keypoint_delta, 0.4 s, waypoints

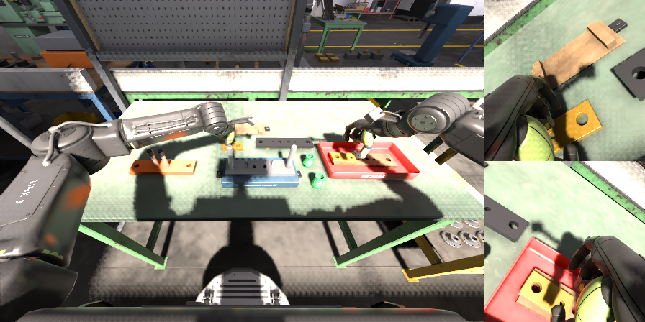R 358 372 391, -10 100 -1, 2 1 100, 31, tips 16 15 107, 16 79 108, 6 44 74, -10 40 66, -22 39 59. L -38 429 467, 10 99 0, -3 0 -100, 31, tips 16 -15 108, 16 -78 108, 6 -44 74, -10 -40 66, -22 -39 60. Base. Head 0 48. Camera 437, 0 74 67, 100 0 0

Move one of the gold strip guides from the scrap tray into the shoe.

R500500500500500495500500504t500500500i500500500m500500500r500500500l500500500 L500514500t500500500i500500500m500500501r500500500l500500500 B500500500 E500499
